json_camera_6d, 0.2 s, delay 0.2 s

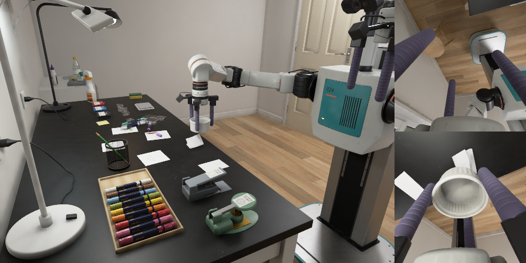R 13 -31 1127, 0 93 36, -72 -25 65, 88. L 386 -88 543, 0 93 36, -44 -33 84, 116. Camera 488, 0 -93 -36
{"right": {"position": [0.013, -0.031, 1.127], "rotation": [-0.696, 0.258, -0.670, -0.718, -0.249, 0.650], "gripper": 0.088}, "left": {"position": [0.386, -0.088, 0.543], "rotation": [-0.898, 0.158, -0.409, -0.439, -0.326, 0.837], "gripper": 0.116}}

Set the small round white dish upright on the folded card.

{"right": {"position": [0.003, -0.027, 1.146], "rotation": [-0.696, 0.260, -0.669, -0.718, -0.254, 0.648], "gripper": 0.081}, "left": {"position": [0.386, -0.088, 0.543], "rotation": [-0.898, 0.159, -0.409, -0.439, -0.327, 0.837], "gripper": 0.116}}
